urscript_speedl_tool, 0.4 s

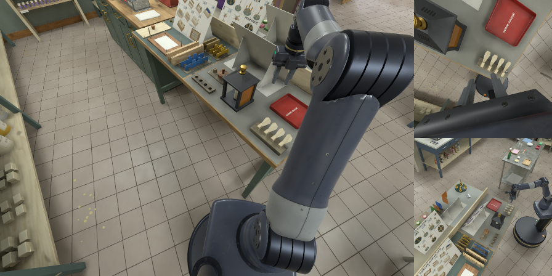R 286 429 542, 0 100 0, 99 0 -15, 37. Base. Camera 1589, 0 84 54, 100 0 0

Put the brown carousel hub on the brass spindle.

speedl(in_tool([-0.002, 0.007, -0.001, 0.00, 0.00, 0.00]), a=5)
rq_move(169)
set_base([0.028, 0.043, 0.003])
